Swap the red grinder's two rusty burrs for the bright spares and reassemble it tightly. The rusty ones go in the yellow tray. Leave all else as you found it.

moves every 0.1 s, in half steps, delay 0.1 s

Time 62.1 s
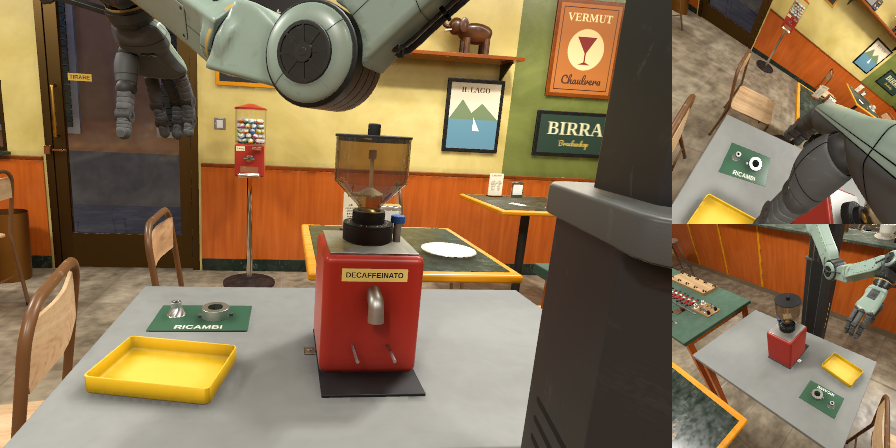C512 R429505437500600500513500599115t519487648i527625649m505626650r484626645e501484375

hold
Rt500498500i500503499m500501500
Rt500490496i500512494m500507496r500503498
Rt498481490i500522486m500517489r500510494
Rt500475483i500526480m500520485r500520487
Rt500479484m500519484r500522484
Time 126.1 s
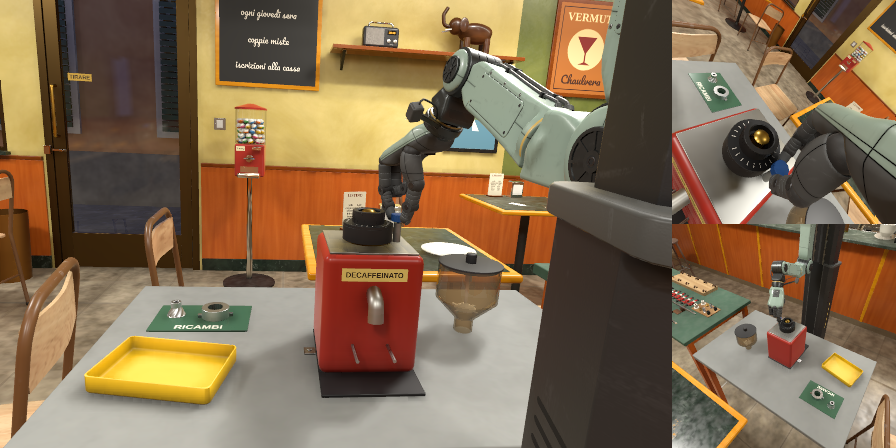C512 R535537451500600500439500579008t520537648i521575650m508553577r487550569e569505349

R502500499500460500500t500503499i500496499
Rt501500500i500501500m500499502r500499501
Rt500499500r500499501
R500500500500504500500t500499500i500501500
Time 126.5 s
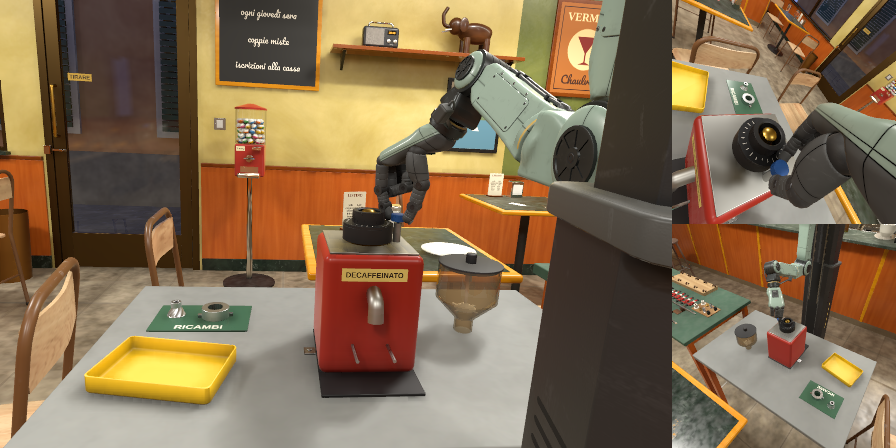C512 R535537451500600500426500567010t520536648i521577650m508553578r487550569e569505352

R500500500500526500500t500499500
R500500500500550500500t500497500i500502500
R499500498500560500500t500497500i500503500
R499500498500562500500t500500501i499500500m500500510r500498509
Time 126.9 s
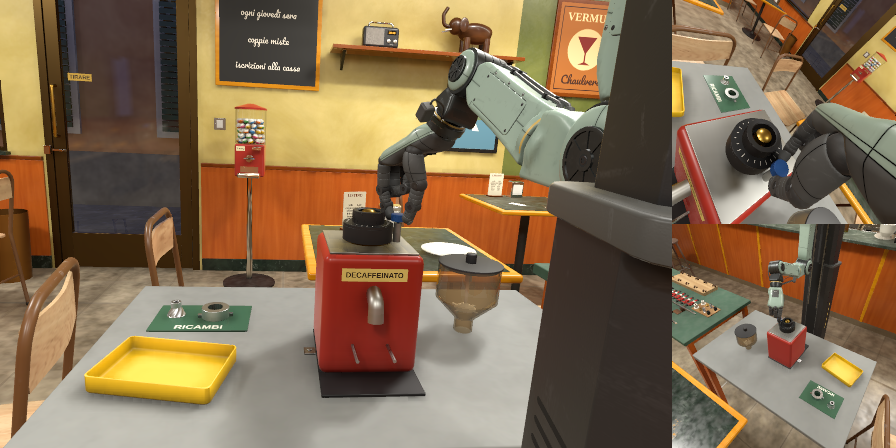C512 R535537451500600500450500587014t520533648i521579650m508553578r487550569e570505347

R500500500500560500500t500504500i500496500m500500512r500498511
R500500500502558499500m500500510r500499509
R500500500502542499500t500505500i501495500
Rt500501500i500498500
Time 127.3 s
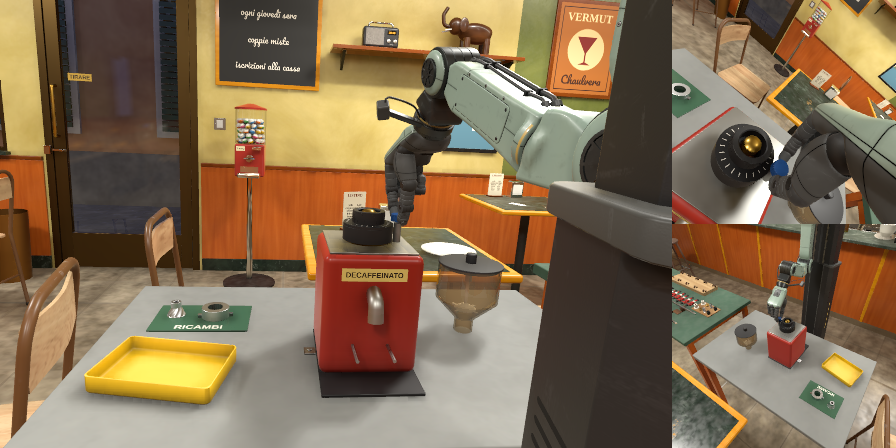C512 R535537451500600500488500599010t520536649i521577650m508552589r487548580e570505344

R500500500500504500500t501505499i501494498m500500499r500500499
Rt501510497i501490497m500499496r500500496
Rt502512496i502487496
R500500500500498500500m500500496r500500496
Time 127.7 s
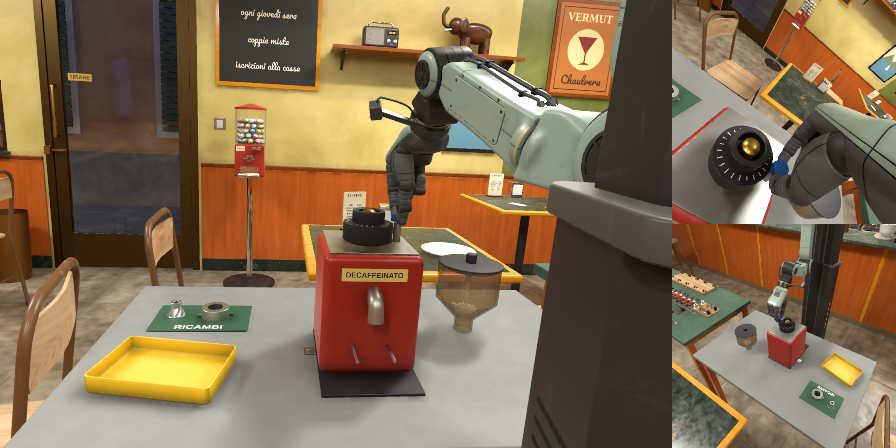C512 R535537451500600500490500600008t520537648i521576650m508552587r487548576e570505344

R500498500500480500500t502513496i502487496m500500496r500500497
R500496500500456500500m500500496r500500497
R500494500500444500500m500500496r500500497
R500492500500440500500m500500496r500501497
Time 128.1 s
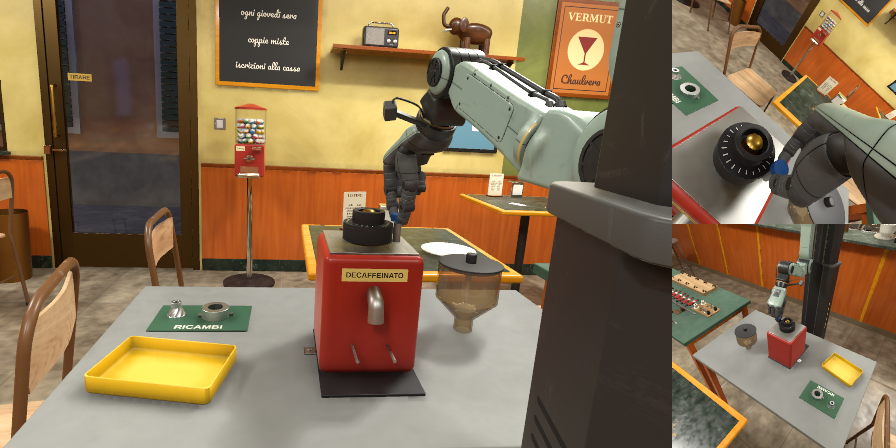C512 R535537451500600500464500593007t520537648i521575650m508552582r487548573e570505345

R500494500500438500500
R500498500498436501500t501513497m500500496r500501497
R500500500498450501500
R500498500
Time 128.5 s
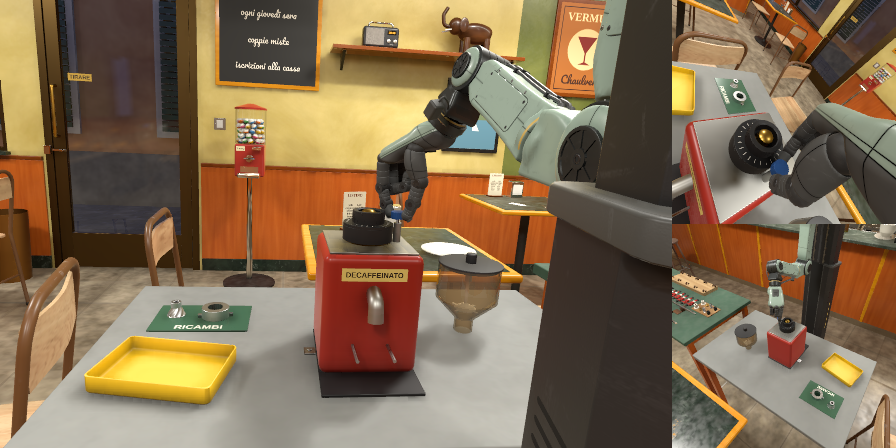C512 R535536451500600500427500569007t520537648i521575650m508552577r487550569e569505352

R500498500500496500500m500502499r500501498
hold
hold
hold
